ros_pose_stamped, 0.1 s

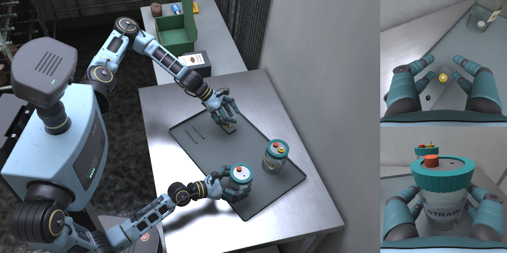R 562 93 64, 89 42 -17, 43 -90 1, 71, tips 19 -44 131, 19 43 131, -19 43 131, -19 -44 131. L 515 371 78, 73 -14 -67, -18 -98 0, 34, tips 19 25 131, 19 -25 131, -19 -25 131, -19 25 131. Base. Camera 482 -522 1118, -9 62 -78, 99 13 -1
right_pose: {position: {x: 0.5617, y: 0.0931, z: 0.0643}, orientation: {x: -0.748, y: -0.169, z: -0.627, w: 0.138}}
right_gripper: {position: 0.0707}
right_thumb: {thumb_x: 0.0186, thumb_y: -0.0438, thumb_z: 0.1311}
right_index: {index_x: 0.0186, index_y: 0.0432, index_z: 0.1310}
right_middle: {middle_x: -0.0186, middle_y: 0.0433, middle_z: 0.1310}
right_ring: {ring_x: -0.0186, ring_y: -0.0436, ring_z: 0.1311}
left_pose: {position: {x: 0.5152, y: 0.3706, z: 0.0777}, orientation: {x: 0.909, y: -0.081, z: 0.406, w: 0.038}}
left_gripper: {position: 0.0336}
left_thumb: {thumb_x: 0.0186, thumb_y: 0.0250, thumb_z: 0.1307}
left_index: {index_x: 0.0186, index_y: -0.0248, index_z: 0.1308}
left_middle: {middle_x: -0.0186, middle_y: -0.0251, middle_z: 0.1309}
left_ring: {ring_x: -0.0186, ring_y: 0.0250, ring_z: 0.1311}
base: {forward: 0.0000, left: 0.0000, turn_left: 0.000}

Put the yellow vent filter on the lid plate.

right_pose: {position: {x: 0.5613, y: 0.0934, z: 0.0644}, orientation: {x: -0.747, y: -0.169, z: -0.628, w: 0.138}}
right_gripper: {position: 0.0556}
right_thumb: {thumb_x: 0.0186, thumb_y: -0.0205, thumb_z: 0.1290}
right_index: {index_x: 0.0176, index_y: 0.0092, index_z: 0.1241}
right_middle: {middle_x: -0.0196, middle_y: 0.0080, middle_z: 0.1241}
right_ring: {ring_x: -0.0196, ring_y: -0.0084, ring_z: 0.1242}
left_pose: {position: {x: 0.5153, y: 0.3707, z: 0.0728}, orientation: {x: 0.910, y: -0.081, z: 0.406, w: 0.038}}
left_gripper: {position: 0.0332}
left_thumb: {thumb_x: 0.0186, thumb_y: 0.0248, thumb_z: 0.1307}
left_index: {index_x: 0.0186, index_y: -0.0245, index_z: 0.1308}
left_middle: {middle_x: -0.0186, middle_y: -0.0254, middle_z: 0.1308}
left_ring: {ring_x: -0.0186, ring_y: 0.0245, ring_z: 0.1308}
base: {forward: 0.0000, left: -0.0001, turn_left: 0.000}
